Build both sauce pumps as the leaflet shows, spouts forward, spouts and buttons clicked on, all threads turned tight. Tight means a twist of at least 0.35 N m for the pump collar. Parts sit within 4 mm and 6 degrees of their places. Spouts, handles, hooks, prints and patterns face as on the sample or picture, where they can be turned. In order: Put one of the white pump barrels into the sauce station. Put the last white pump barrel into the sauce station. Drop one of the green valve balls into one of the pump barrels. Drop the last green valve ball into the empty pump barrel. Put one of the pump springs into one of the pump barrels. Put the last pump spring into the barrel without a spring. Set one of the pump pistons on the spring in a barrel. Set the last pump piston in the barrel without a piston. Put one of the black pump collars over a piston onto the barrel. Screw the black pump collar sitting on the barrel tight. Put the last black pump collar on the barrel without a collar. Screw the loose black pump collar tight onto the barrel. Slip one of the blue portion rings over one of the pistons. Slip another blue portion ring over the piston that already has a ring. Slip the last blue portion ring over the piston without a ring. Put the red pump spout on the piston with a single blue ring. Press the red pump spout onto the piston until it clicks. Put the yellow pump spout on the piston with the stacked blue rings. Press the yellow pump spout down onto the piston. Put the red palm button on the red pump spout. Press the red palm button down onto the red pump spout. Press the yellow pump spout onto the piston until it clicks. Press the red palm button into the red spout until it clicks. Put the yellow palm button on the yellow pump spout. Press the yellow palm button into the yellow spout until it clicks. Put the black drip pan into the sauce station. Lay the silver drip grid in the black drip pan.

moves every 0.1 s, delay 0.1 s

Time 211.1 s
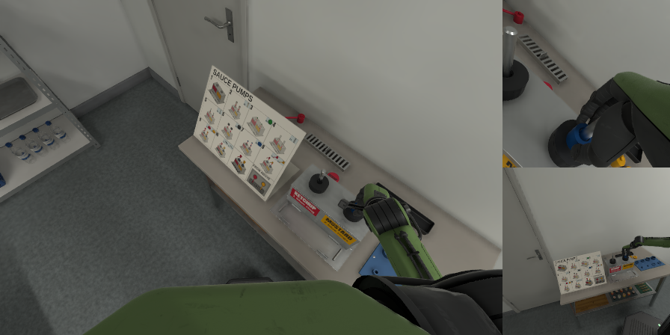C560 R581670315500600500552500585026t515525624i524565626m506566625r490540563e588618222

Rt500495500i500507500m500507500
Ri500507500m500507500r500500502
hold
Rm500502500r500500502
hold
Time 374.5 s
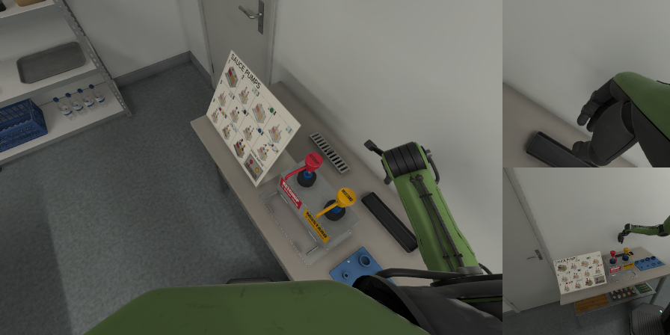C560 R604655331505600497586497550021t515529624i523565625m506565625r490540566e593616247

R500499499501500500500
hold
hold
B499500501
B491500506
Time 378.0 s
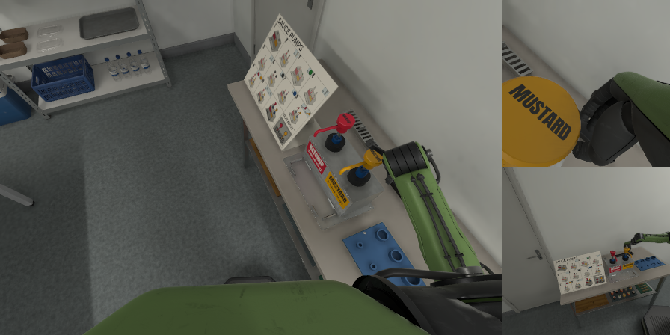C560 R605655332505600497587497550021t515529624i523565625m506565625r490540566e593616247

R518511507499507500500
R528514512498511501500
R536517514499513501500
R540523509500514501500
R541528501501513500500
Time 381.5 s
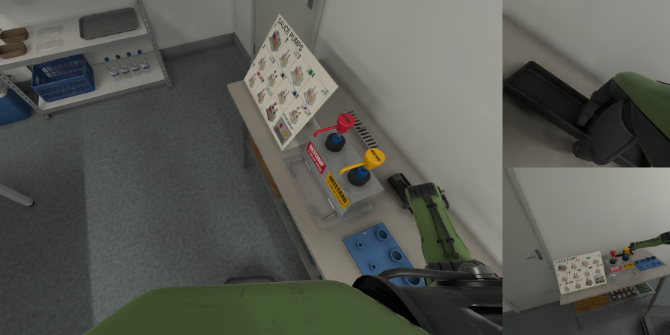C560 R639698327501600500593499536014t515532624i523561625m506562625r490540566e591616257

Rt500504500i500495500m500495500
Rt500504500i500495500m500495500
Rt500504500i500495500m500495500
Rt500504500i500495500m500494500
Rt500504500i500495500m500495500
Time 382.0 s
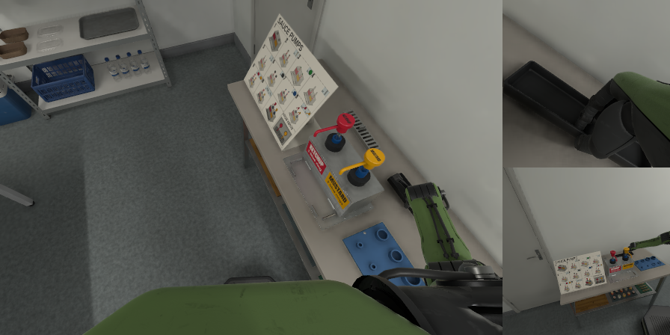C560 R639698327501600500593499536002t515537624i524555626m506554626r490540566e591616257

Rt500502500i500497500m500498500
Rt501516494i498493497m499493496r500500499
R500500500t504532484i496486493m499486491r500500497
Rt506541474i495480488m498480486
Rt507539476i496480489r500500497
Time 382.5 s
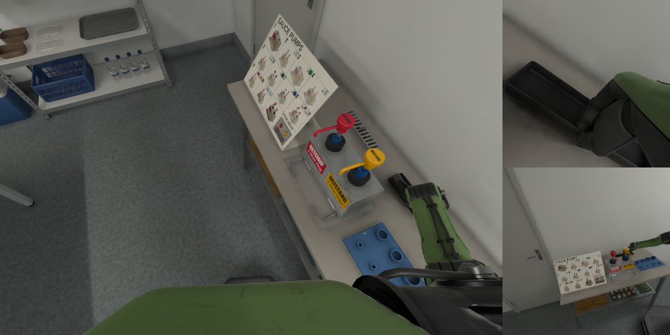C560 R639698327501600500593499536000t514540624i522553625m502552625r490540564e591616257

Rt507539476i496478489m502481488r500500497
hold
Rr500500497
hold
Rr500501497
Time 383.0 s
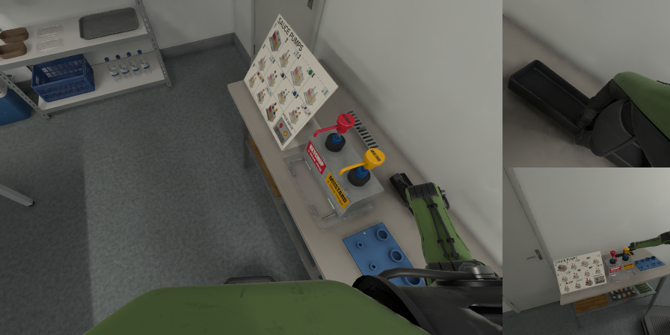C560 R640698327501600500593499536000t516541624i524553625m506552625r490540560e591616257

hold
hold
Rr500501498
hold
R499497500500502500500
R499492500500505500500
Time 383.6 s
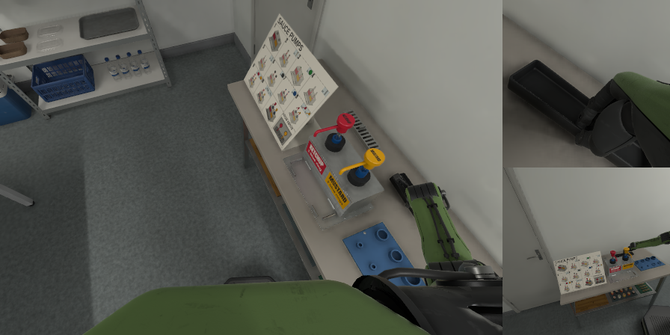C560 R639697327501600500594499535000t516541624i524553625m506552625r490542556e591616256

R500487500500507500500
R500484500500508500500
R499477500500509499500t504538477i494478488r500501500
R498467500500508497500
R496458498500506495500
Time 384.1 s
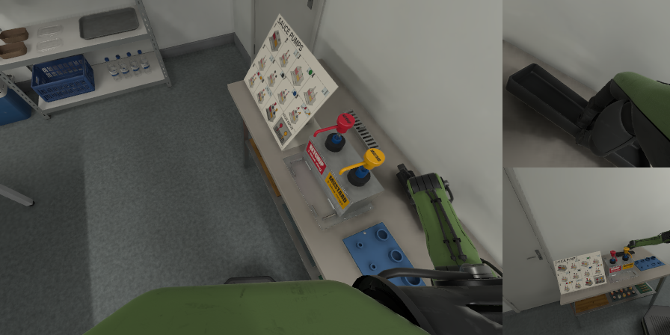C560 R639688327502600500598498522000t516541623i524553626m506552625r490543556e593615255

R493454495501504494500
R490452493501503494500
R488452493501502493500
R488452492501501493500
R488452492501501493500
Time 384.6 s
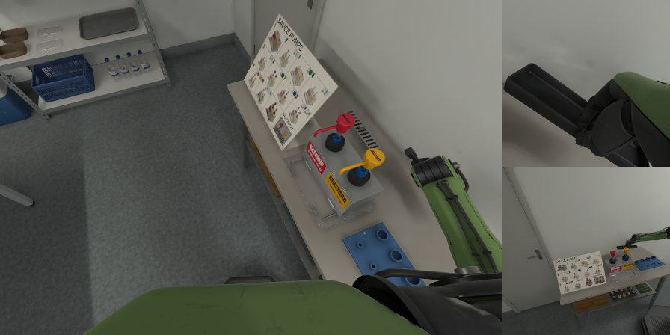C560 R635662324514599502598486515000t516541623i524553625m506552625r490543556e602609246

R489452491502502493500
R490452491502502492500
R490454492502502492500
R491458492501502493500
R493465494501502494500
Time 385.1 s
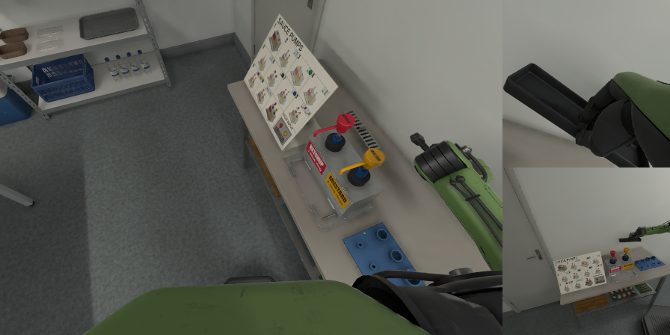C560 R629635319529595505595470511000t516541623i524553625m506552625r490543556e612597242

R495474496501501496500
R496485497500500497500
R498493498500500499500
hold
hold
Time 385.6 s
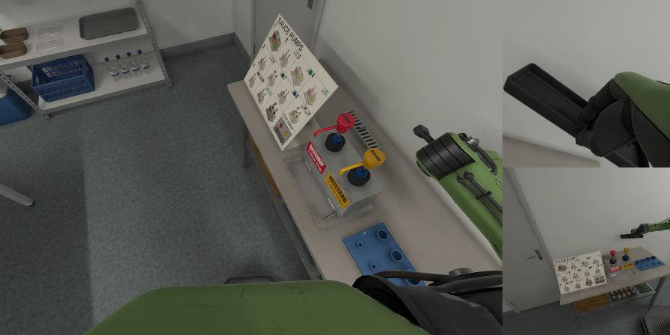C560 R628627318534594506594466510000t516541623i524553625m506552625r490543556e614594243

hold
R500500500 B501500502
B502500510
B504500522
R499500502 B506500535
B508500545
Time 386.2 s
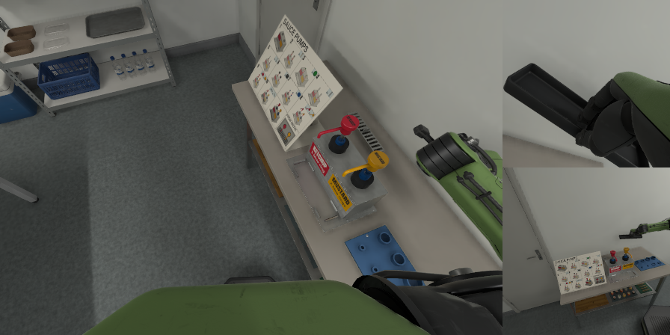C560 R628627318533594506594466510000t516541623i524553625m506552625r490543556e613594246

B509500553
R499499501 B511501561
B512501568
B513501571
B513501574
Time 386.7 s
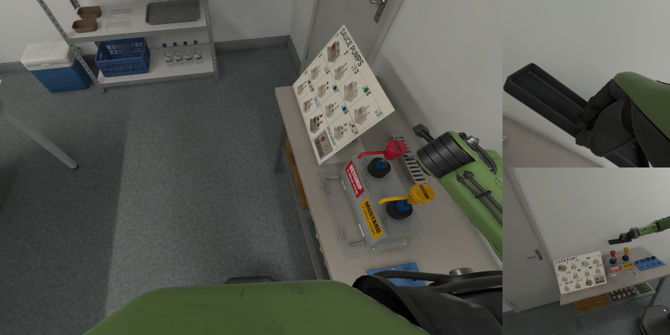C560 R628627318533594506594466510000t516541623i524553625m506552625r490543556e614594243

B514501576
B513501576
B513501573
B512501570
Rt504537478i494477488m498480487 B511501563
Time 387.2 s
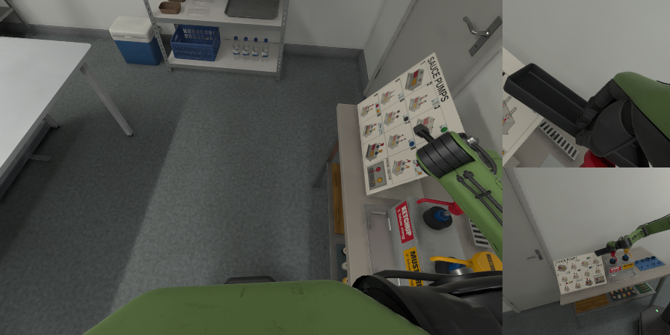C560 R628627318533594506594466510000t516541623i524553625m506552625r490543556e614594243

B510501556
B508501547
B506501537
B504501526
R500499498 B502500514
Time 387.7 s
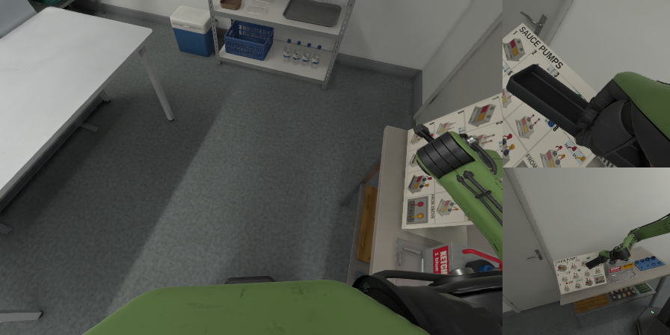C560 R628627318533594506594466510000t515541623i523553626m506552625r490543556e614594243

R501500498
hold
R500499499
hold
hold
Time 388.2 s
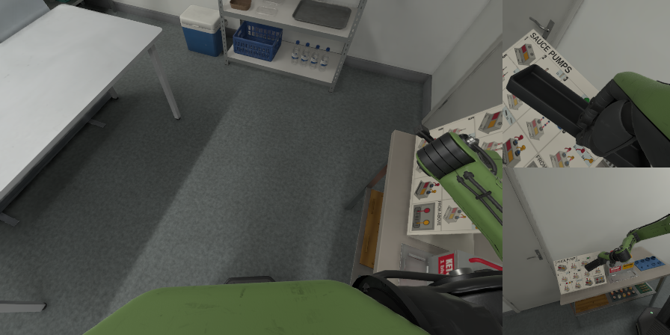C560 R628627318533594506594466510000t515541623i523553626m506552625r490543556e614594243

hold
hold
R498509495500501502500
R495520491500503504500
R493531485501504505500
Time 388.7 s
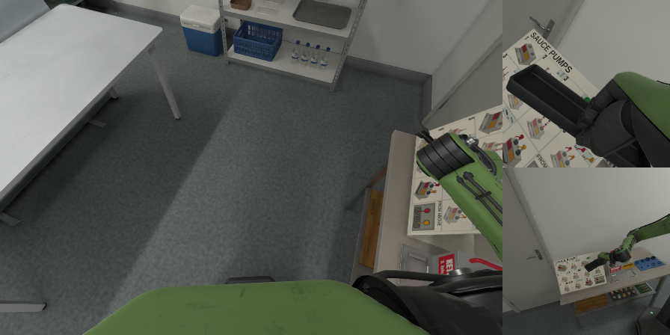C560 R627630317532595505594468508000t515541623i523553626m506552625r490543556e613596241

R491539480501505506500
R490544476500506507500
R490544473500507508500
R490543471499508507500
R490542469499508507500t503536479i495476487
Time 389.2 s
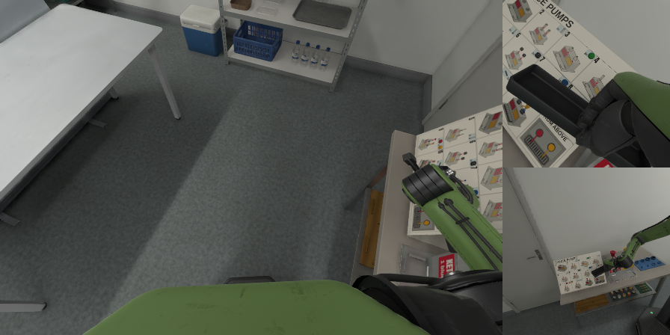C560 R622652304520598503598480497000t515541623i523553626m506552625r490543556e607603231

R489540466499508506500
R488538463498508506500
R488535461498508505500
R488532459498509505500
R488530458499510504500
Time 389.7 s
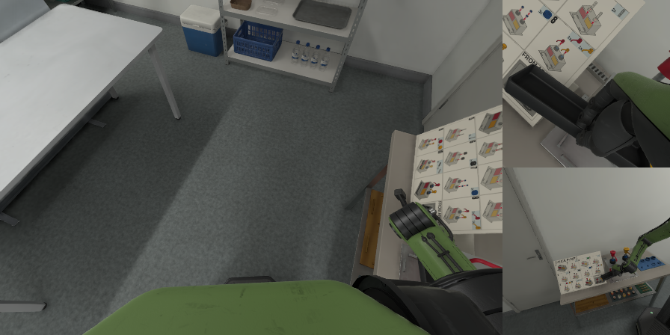C560 R616673284509600498598491483000t515541623i523553625m506552625r490543556e600607218

R488528457499510504500
R491526458499509503500
R495524461499508502500
R501520471499506501500
R505515483500503500500
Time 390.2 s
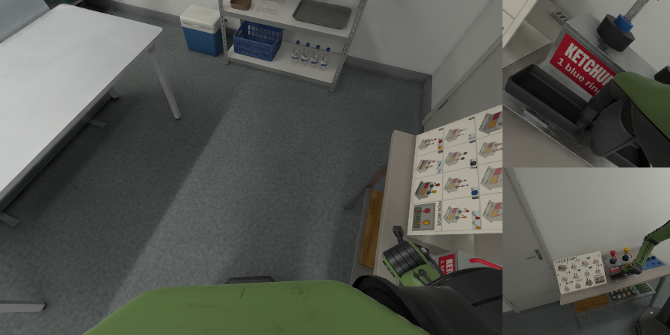C560 R612688262503600496594496466000t515541623i523553626m506552625r490543556e595607207

R504508493500501500500
hold
hold
hold
R504502499
R508505498
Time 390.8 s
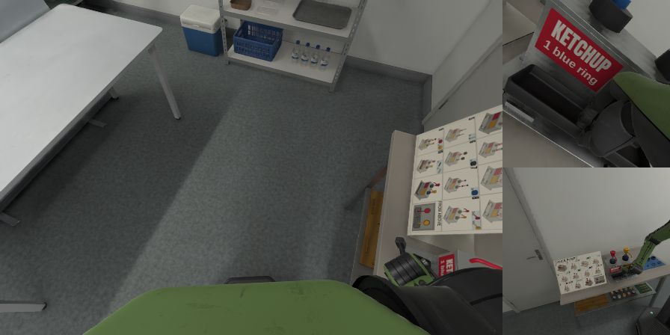C560 R613691259503600496593496465000t515541623i523553625m506552625r490543556e594606206

R506508498501500500500
R502510499501500501500
R500511500501500502500
R500511500
R500507500
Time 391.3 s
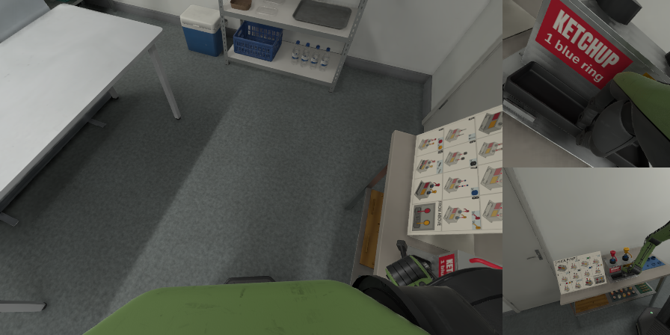C560 R615696258501600497594498465000t515540624i523552625m506552625r490543556e593608207

R501503500
R501502500500500500500
hold
hold
R499501499
R498501499500499501500
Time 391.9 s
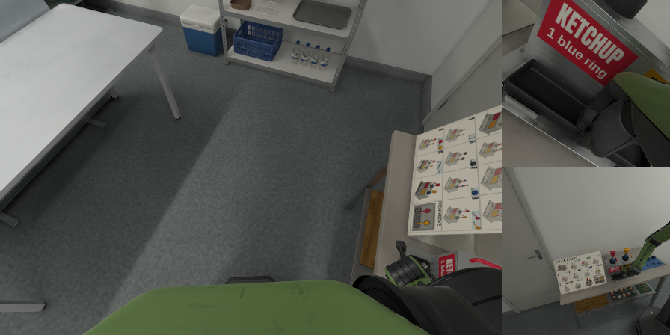C560 R615697258501600497593498464000t515540624i523552625m506552625r490543556e593608207

hold
hold
R498500500
hold
R499500500
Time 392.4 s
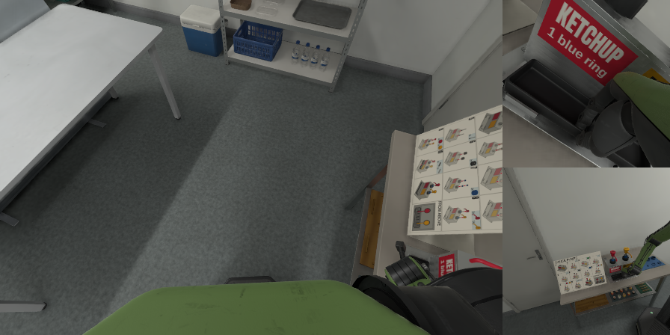C560 R614697258500600497594499465000t515540624i523552625m506552625r490543556e593608207

hold
hold
R499500500
hold
R498500500
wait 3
Rt501520491i497488494m499490494
Rt499500500i500499500m500499500
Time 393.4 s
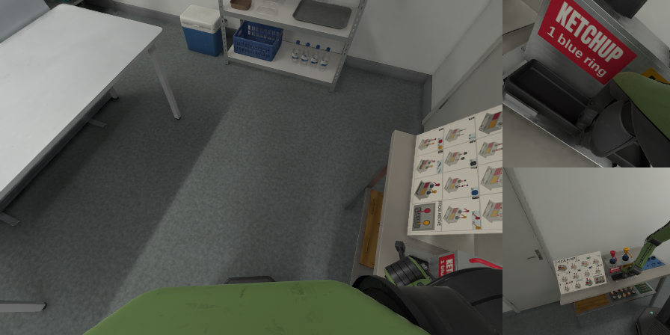C560 R614697258500600497594499465000t515540624i523552625m505552625r490543556e593608207

Rt500499500i500502500m500501500
Rt500498500i500503500m501503500
Rt500497499i500504499m500504499
Rt500494500i500507500m500507500r500499502
Rt500495500r500498506
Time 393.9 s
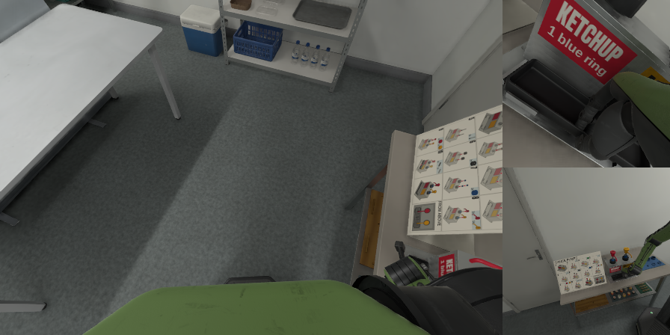C560 R614697258500600497594499465007t515535624i523557625m506557625r490543556e593608207

Rt500497501r500497507
Rm501502500r500498506
Rr500499504
Rr500500503
hold
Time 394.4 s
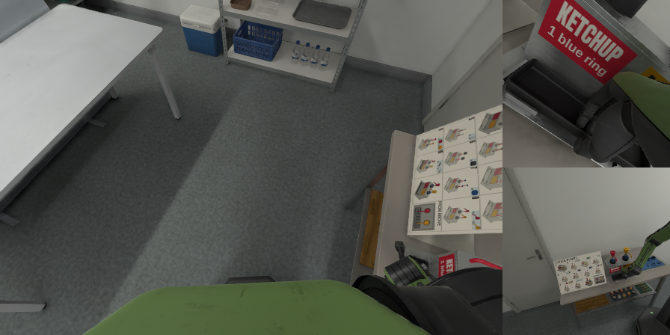C560 R614697258500600497594499465014t515532625i523561625m507562625r490540565e592608207

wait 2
R500497500500498500500
R500490500500494500500
R501483505499490500500
R504478513497487499500
R507475524494486497500
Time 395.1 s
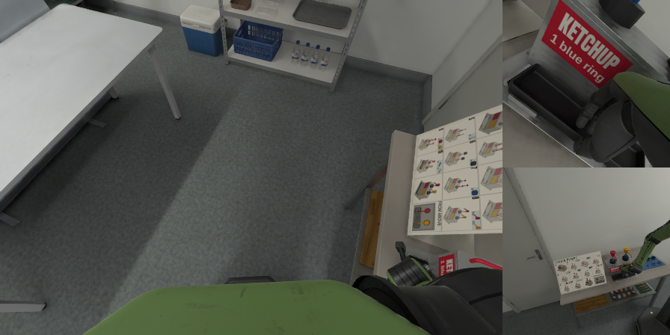C560 R614692260500600496597499476014t515532625i523561625m507562625r490540566e597603206

R511475534492485496500
R514475539490485496500
R516473539488486496500
R518470537488487495500
R521467534488488495500
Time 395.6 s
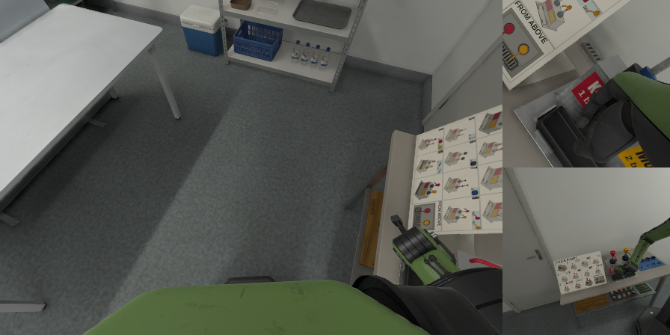C560 R622677278511597479599490504014t515532625i523561625m507562625r490540566e603605220

R524465529487488494500
R527463524487488493500
R529462518488488492500
R530461513489488491500
R529462510490488490500
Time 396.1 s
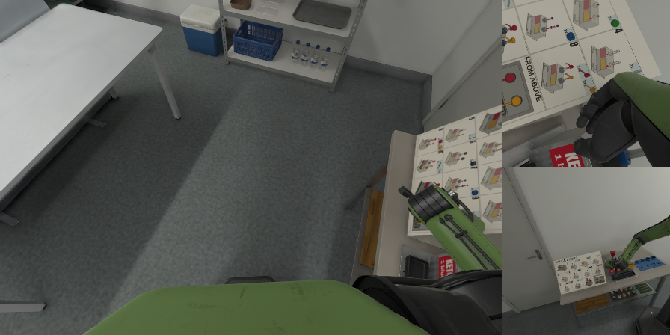C560 R636657291530588462594481529014t515532625i523561625m507562625r490540566e611597232

R529463507491488489500
R528465507491488489500
R526466509490488490500
R523468510490489490500
R521469510490490490500
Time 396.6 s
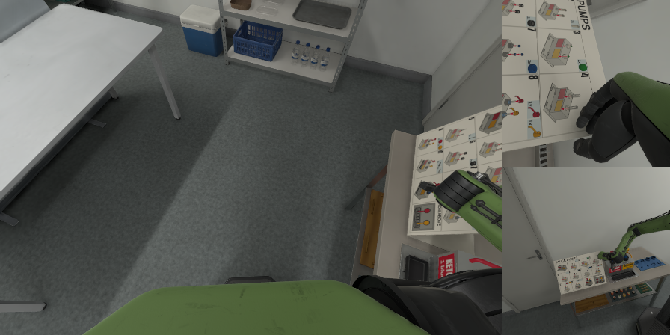C560 R652637296555572456580472554014t515532625i523561625m507562625r490540566e621579236

R517474509492492492500
R513480507494495494500
R508487504496497496500
hold
hold
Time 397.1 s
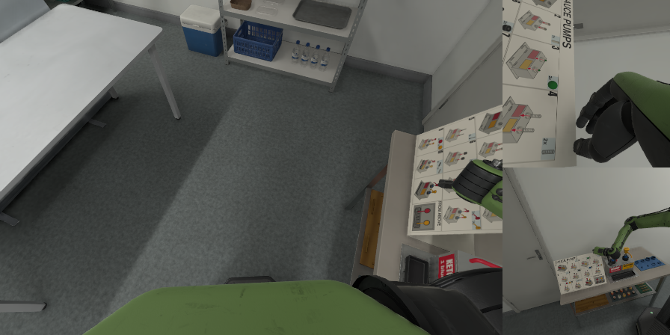C560 R660626299567559455570470565014t515532625i523561625m507562625r490540566e624571239

R500500500
hold
B500500497
B500500488
B500500474
B500500460
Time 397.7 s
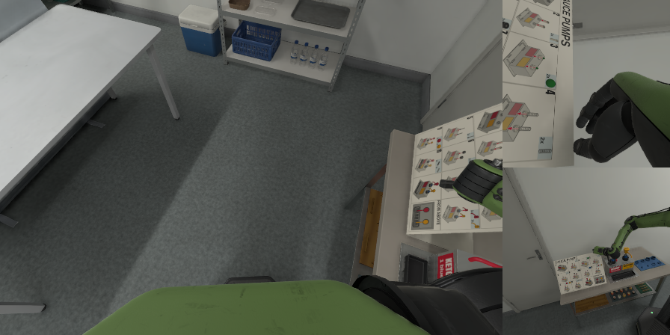C560 R661626299567559455570470565014t515532625i523561625m507562625r490540566e625571238

R501500498500500500500 B500500449
B500500440
R500500499 B500500433
B500500428
B500500425
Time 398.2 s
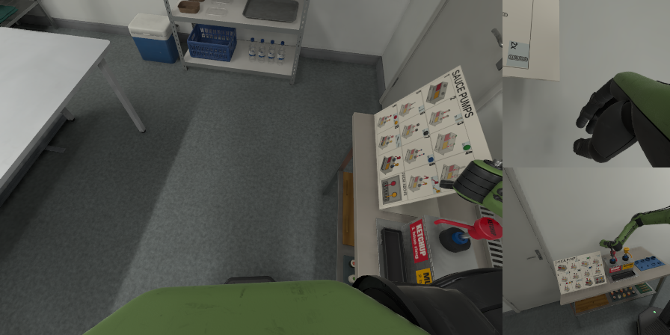C560 R661626299567559455570470565014t515532625i523561625m507562625r490540566e624571239

R500499499 B500500426
B500500428
B500500433
B500500440
B500500450
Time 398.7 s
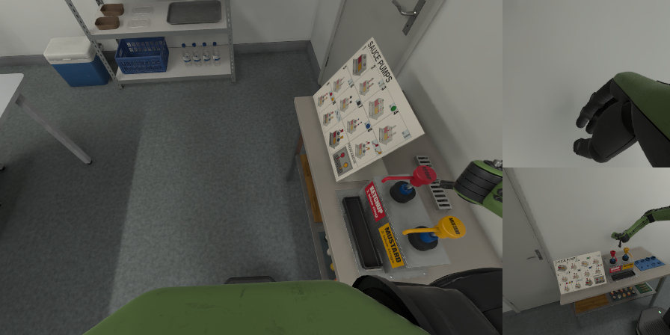C560 R661626299567559455570470565014t515532625i523561625m507562625r490540566e624571240

B500500460
R499499501 B500500473
B500500487
R498499502 B503500497
B511500501
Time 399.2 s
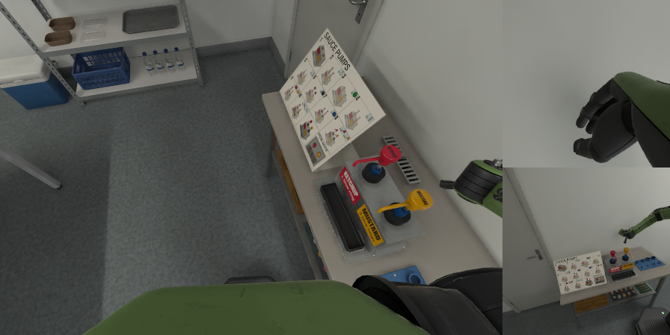C560 R661626300567559455570470565014t515532625i523561625m507562625r490540566e624571240

B522500502
B532500503
B542500504
B550500504
B556500504
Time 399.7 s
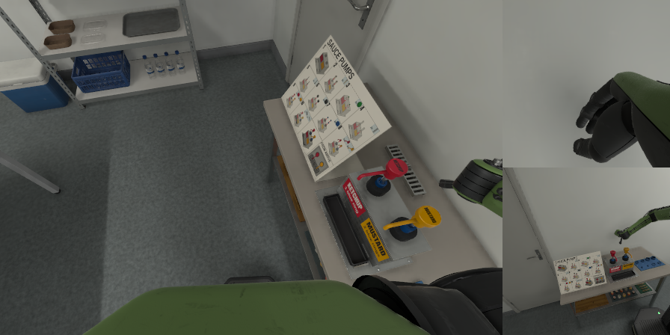C560 R660626300567559455570470565014t515532625i523561625m507562625r490540566e624571243

B561500504
B565500505
B567500505
B566500505
R500500500 B564500505
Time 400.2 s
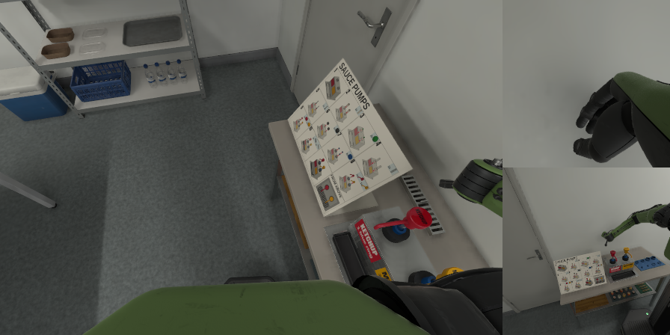C560 R660626300567559455570470565014t515532625i523561625m507562625r490540566e624571243

B560501505
B555500504
B547500501
B539500502
B530500503
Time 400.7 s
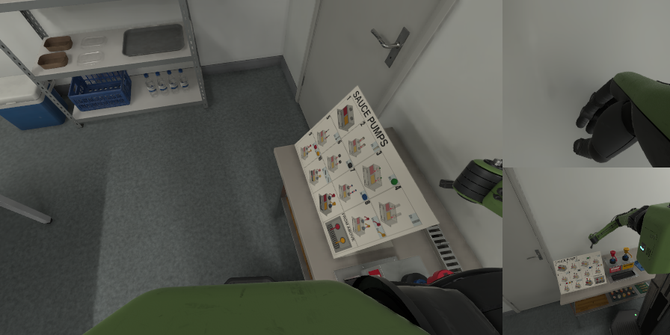C560 R660626299567559455570471565014t515532625i523561625m507562625r490540566e624571241

B520500501
B509500500
hold
hold
hold
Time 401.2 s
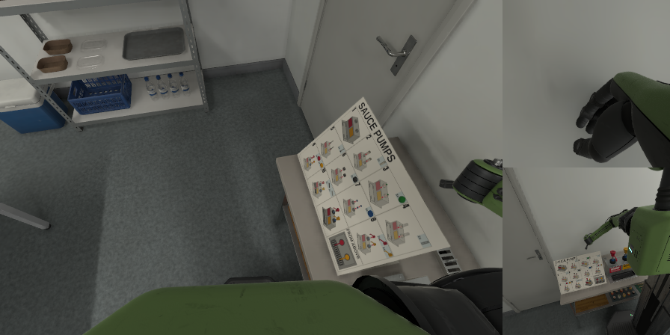C560 R660626299567559455570470565014t515532625i523561625m507562625r490540566e624571239

hold
hold
R499507502500497502500
R500515501499494504500
R500523501498491506500
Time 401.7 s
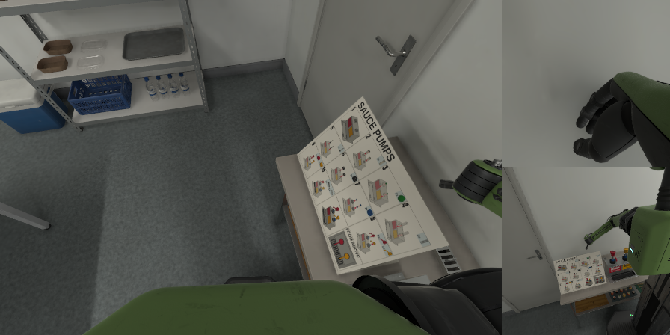C560 R660627300567560456569471567014t515532625i523561625m507562625r490540566e624571239

R500529503498488508500
R500531504498487509500
R500532504497486510500
R500531503497485510500
R500530501497485510500
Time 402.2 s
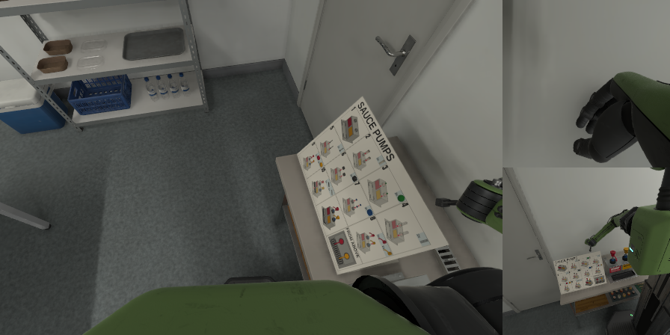C560 R661643302566568468556484581014t515532625i523561625m507562625r490540566e624570236

R500529500497486510500
R500528499497486511500
R500527498497486510500
R500526497497486510500
R500524496498485510500
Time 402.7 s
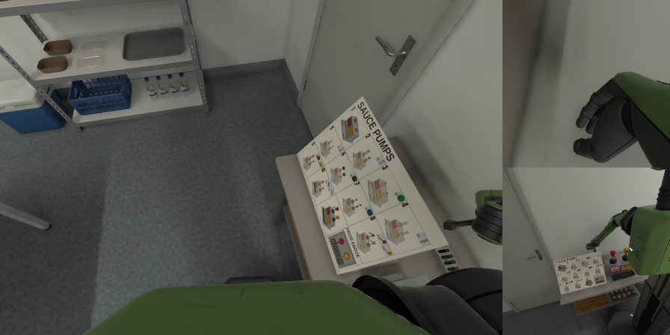C560 R661660302559579481531499595014t515532625i523561625m507562625r490540566e624571233

R500523494498485509500
R499521492499485508500
R499520491500484508500
R499517490500483507500
R497515488501483507500
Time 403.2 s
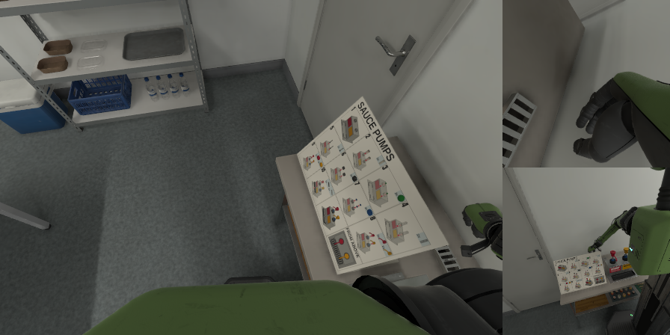C560 R660671299550587494505505600014t515532625i523561625m507562625r490540566e622575229

R496512486501484506500
R496510484502484505500
R495508482503483505500
R494508479504484505500
R493509476505486505500
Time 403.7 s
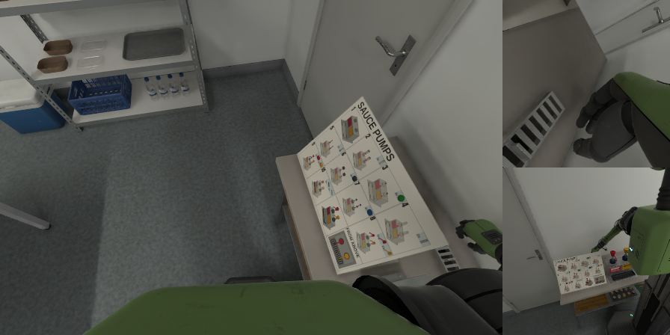C560 R658678291539591510473501596014t515532625i523561625m507562625r490540566e620579225

R491510476506489504500
R493511483505495502500
R495511492503502501500
R497507498
R499502500
